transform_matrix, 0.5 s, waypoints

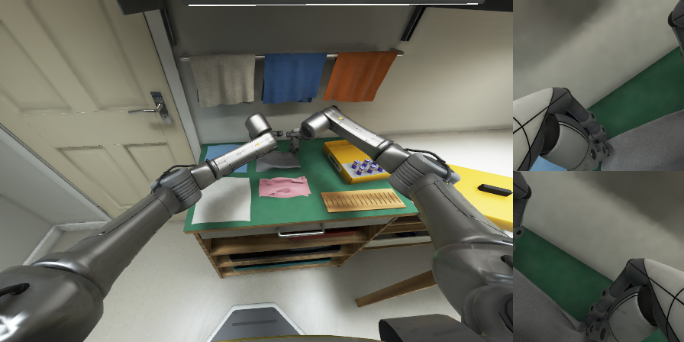R 793 -227 30, 4 6 -100, 100 -4 4, 0, tips 17 39 132, 25 49 134, 8 50 135, -11 52 132. L 793 -65 33, 2 -3 -100, -100 -3 -1, 0, tips 18 -49 132, 25 -61 137, 6 -56 134, -12 -51 132. Base. Head -4 45. Camera 138 -7 562, 70 -4 -72, -6 -100 0
right matrix: 0.034 0.999 0.042 0.793 0.997 -0.036 0.062 -0.227 0.063 0.040 -0.997 0.030; gripper: 0.000; thumb: 0.017 0.039 0.132; index: 0.025 0.049 0.134; middle: 0.008 0.050 0.135; ring: -0.011 0.052 0.132
left matrix: 0.032 -0.999 0.016 0.793 -0.999 -0.032 -0.030 -0.065 0.030 -0.015 -0.999 0.033; gripper: 0.000; thumb: 0.018 -0.049 0.132; index: 0.025 -0.061 0.137; middle: 0.006 -0.056 0.134; ring: -0.012 -0.051 0.132
base: 0.000 0.000 0.000
head: -0.064 0.792

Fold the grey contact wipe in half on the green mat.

right matrix: 0.034 0.998 0.047 0.796 0.997 -0.037 0.061 -0.227 0.062 0.045 -0.997 0.030; thumb: 0.019 0.065 0.121; index: 0.019 0.034 0.126; middle: 0.006 0.042 0.130
left matrix: 0.031 -0.999 0.021 0.795 -0.999 -0.032 -0.031 -0.065 0.032 -0.020 -0.999 0.033; thumb: 0.021 -0.074 0.119; index: 0.021 -0.036 0.126; middle: 0.006 -0.049 0.131
